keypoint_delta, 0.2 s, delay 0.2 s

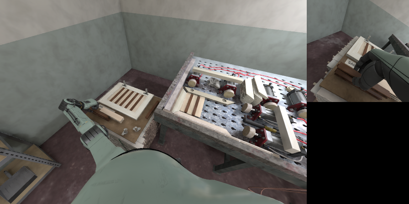R -530 736 529, -11 99 6, 46 0 89, 19, tips 20 37 148, 31 75 150, 8 75 149, -14 50 69. Base. Head -15 50. Camera 1520, 0 77 64, 100 0 0

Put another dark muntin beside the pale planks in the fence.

R541448512507500517497500489t501515496i499492497m499493498r500502498 B500500500
